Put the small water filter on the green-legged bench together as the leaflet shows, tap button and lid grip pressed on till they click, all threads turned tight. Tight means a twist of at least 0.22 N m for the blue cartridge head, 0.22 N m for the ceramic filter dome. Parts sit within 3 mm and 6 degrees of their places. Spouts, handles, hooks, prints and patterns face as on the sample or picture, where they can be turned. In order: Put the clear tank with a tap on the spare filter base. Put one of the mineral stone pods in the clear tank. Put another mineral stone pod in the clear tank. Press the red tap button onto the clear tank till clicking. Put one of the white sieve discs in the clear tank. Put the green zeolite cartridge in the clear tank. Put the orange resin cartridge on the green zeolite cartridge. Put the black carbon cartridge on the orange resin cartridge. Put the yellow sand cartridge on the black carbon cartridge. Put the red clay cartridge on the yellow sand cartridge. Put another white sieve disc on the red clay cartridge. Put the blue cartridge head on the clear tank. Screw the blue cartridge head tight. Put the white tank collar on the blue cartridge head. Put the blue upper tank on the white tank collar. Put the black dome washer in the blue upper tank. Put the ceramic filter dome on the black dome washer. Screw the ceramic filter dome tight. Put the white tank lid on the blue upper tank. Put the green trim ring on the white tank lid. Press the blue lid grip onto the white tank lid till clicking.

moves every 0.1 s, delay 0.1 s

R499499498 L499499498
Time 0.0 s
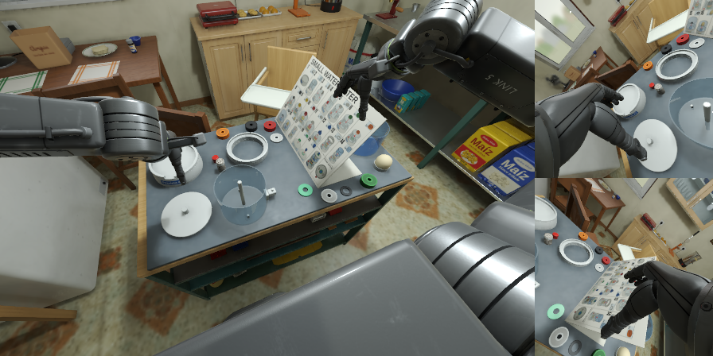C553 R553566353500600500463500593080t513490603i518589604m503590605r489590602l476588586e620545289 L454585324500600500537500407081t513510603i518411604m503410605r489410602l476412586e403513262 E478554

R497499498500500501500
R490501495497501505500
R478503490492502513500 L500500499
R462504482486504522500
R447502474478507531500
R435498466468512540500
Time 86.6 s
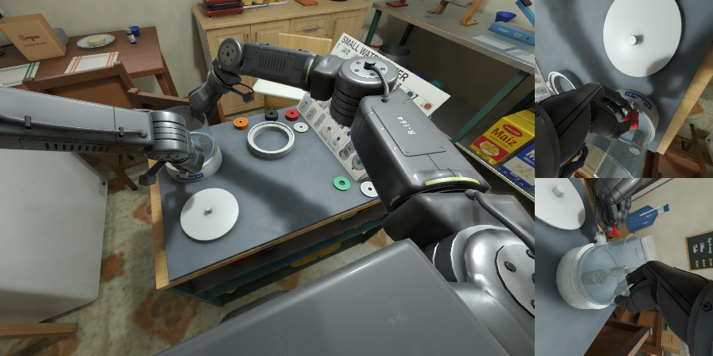C554 R458591373475590534420500440000t514534604i521545605m502545606r492536547l482535543e546546330 L446598335430553547434427483009t508467602i522444606m505448604r491464547l482465543e413516273 E478554

hold
hold
Rt503524488i498487494m498487493 L501501499499500502500t507487495i496514495m500505498
Rm497486492 L502502500498500504500
L503503501497500507500e509507510
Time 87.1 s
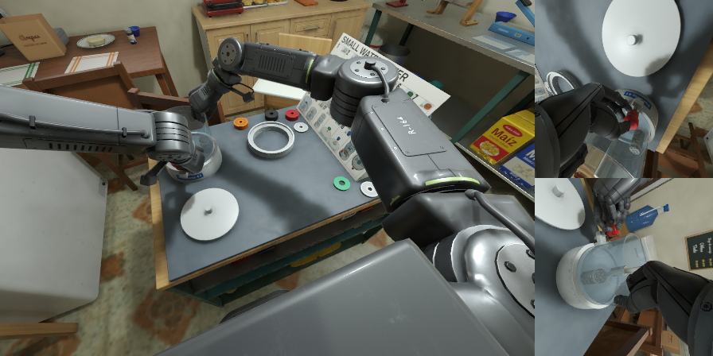C554 R458591373475590534420500441000t514534604i518544605m506545606r492536547l482535543e546546331 L446598335429552547435426484009t509468602i522444606m505448604r491464547l482465543e414516273 E478554

Ri499487494m499488493 L503503501496500508500
L502503500497500508500e508512511
L502503500498500507500t503486494
Ri501486493 L501502499499500504500
hold
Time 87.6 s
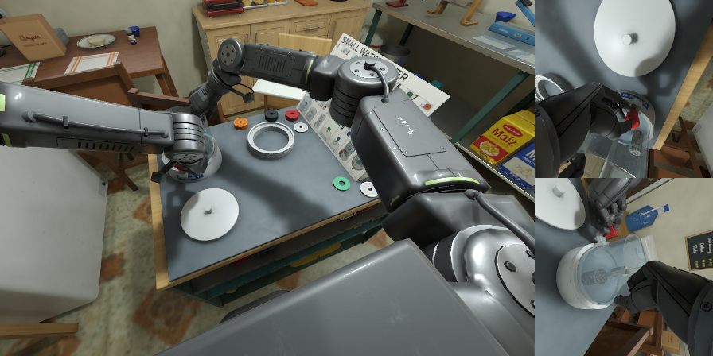C554 R458591373475590534420500440000t514534604i515544605m504545606r492536547l482535543e546546330 L447599335423546545443419487010t510468602i521443606m505449604r491464547l482465543e418519277 E478554

Rt502524488 Lt502486494
Ri499488495 L500499499
Lt505486495
hold
Ri500487494
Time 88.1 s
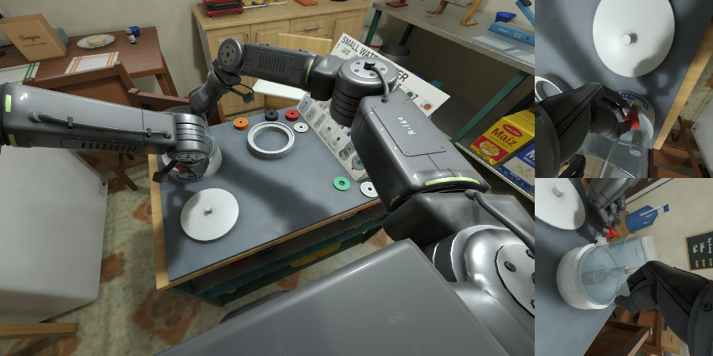C554 R458591373475590534420500440000t513534604i516544605m504544606r492536547l482535543e546546330 L447599335423546544444418487010t510468602i521443606m505449603r491464547l482465543e419520278 E478554

hold
L499499499
Rt501524488i498491496
Lt503485494
hold
hold
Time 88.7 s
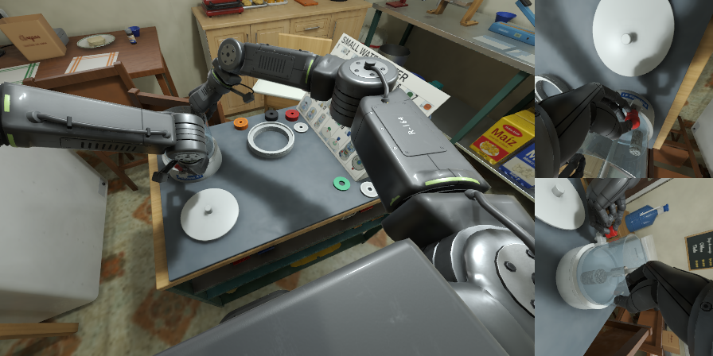C554 R458591373475590534420500441000t514534604i520544605m504544605r492536547l482535543e546546330 L447599335423546545444418487010t511469603i521443606m505449603r491464547l482465543e419520277 E478554

L500500499499500501500e499506502
L499501499497500503500e500509504
Rt500524488 L499502499496500504500
L499503499496500504500e500512505
L500504499497500503500
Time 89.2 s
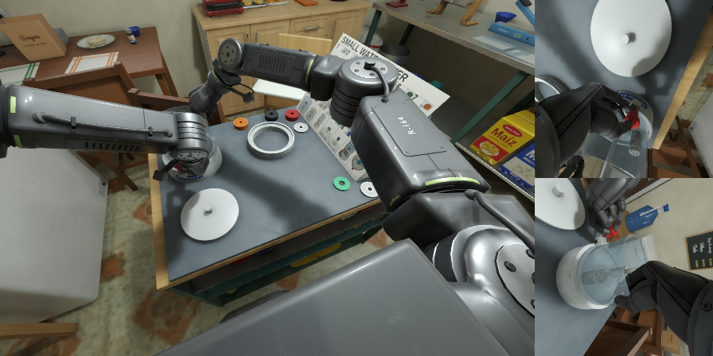C554 R458591373475590534420500441000t514534604i520544605m504544605r492536547l482535543e546546330 L447600336422545543446416490010t511469603i521443606m505449603r491464547l482465543e419521278 E478554

L500505499
L500505499
L500504499
hold
hold
